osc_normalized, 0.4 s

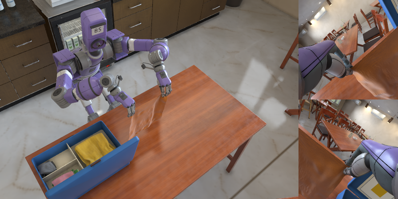R 660 -85 301, 29 6 -96, 93 20 30, 0, tips 14 40 125, 23 50 126, 3 48 126, -13 47 122. L 663 139 302, 29 -7 -95, -93 22 -30, 0, tips 13 -41 124, 21 -49 125, 4 -48 126, -13 -47 122. Base. Camera 1401 -590 1486, -49 41 -77, 61 79 3

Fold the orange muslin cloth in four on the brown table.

[-0.111, -0.003, -0.206, -0.017, 0.076, 0.027, 1.00, 0.000, 0.000, 0.000, 0.000, 0.000, 0.000, 0.000, 0.000, 0.000, 0.000, 0.000, 0.000, -0.108, 0.001, -0.205, 0.017, 0.079, -0.027, 1.00, 0.000, 0.000, 0.000, 0.000, 0.000, 0.000, 0.000, 0.000, 0.000, 0.000, 0.000, 0.000, 0.000, 0.000, 0.000]
